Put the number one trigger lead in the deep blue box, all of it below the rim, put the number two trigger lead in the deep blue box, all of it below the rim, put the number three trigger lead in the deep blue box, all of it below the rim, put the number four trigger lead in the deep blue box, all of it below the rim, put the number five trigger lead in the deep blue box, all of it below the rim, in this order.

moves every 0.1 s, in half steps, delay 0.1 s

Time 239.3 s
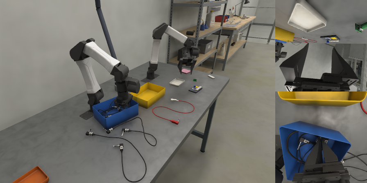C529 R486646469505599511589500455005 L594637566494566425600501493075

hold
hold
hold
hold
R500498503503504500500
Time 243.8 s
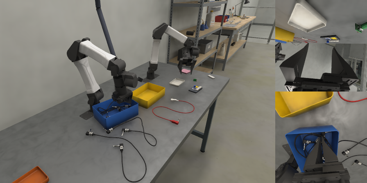C529 R489638466510599510569500427005 L594637566494566425600501493075

hold
hold
hold
hold
hold
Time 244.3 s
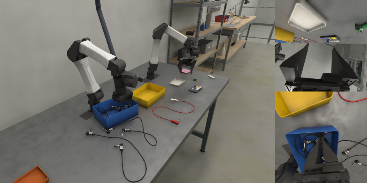C529 R489638466510599510569500427005 L594637566494566425600501493075

hold
hold
R510498494502506496500
R515500487
R520506477500508497500
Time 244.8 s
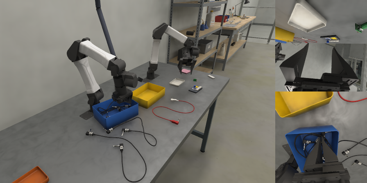C529 R489638466511599510568500427005 L594637566494566425600501493075

R526514472501508499500
R523522477
R519524483500504497500
R515524490
R507524496500500497500
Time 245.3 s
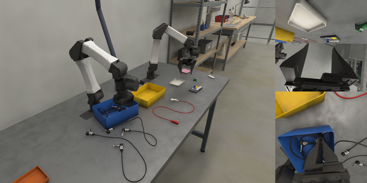C529 R491641463510599510566501425005 L594637566494566425600501493075

R501524499
hold
hold
hold
hold
